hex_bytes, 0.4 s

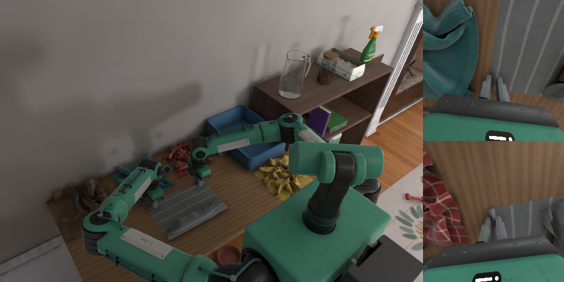R -13 1145 1019, 0 100 0, 57 0 -82, 12. L -195 1145 896, 0 100 0, 56 0 -83, 13. Base. Camera 1158, 3 66 75, 100 -4 0

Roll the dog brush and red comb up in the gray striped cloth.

80282B7FF7FF7F1801F617FA83280B7FA7FC801F1D800800800
